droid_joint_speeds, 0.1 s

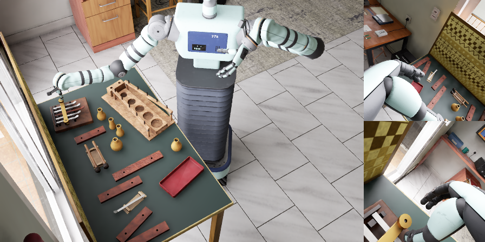R joints 21 40 53 63 12 -120 124, 239 -761 113, 4 -9 -100, -80 -61 3, 52, tips 13 7 105, 18 71 105, 4 72 105. L joints 97 69 -43 108 -97 83 -98, 424 60 585, -16 -86 -49, -91 -7 41, 81, tips 13 10 103, 18 -89 104, 3 -89 105. Torso joints 299. Base. Camera 1478 48 1535, -62 -8 -78, -11 99 -1

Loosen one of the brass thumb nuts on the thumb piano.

[0.15, 0.23, 0.01, -0.66, 0.01, 0.20, -0.01, 0.55, 0.000, 0.091, -0.011, 0.000, 0.000, 0.000, 0.000, 0.042, -0.010, 0.00, 0.00, 0.00, 0.00, 0.00, 0.00, 0.00, 0.00, 0.000, 0.000, 0.000, 0.000, 0.000, 0.000, 0.000, 0.000, 0.000, 0.000, 0.000, 0.000, 0.00]
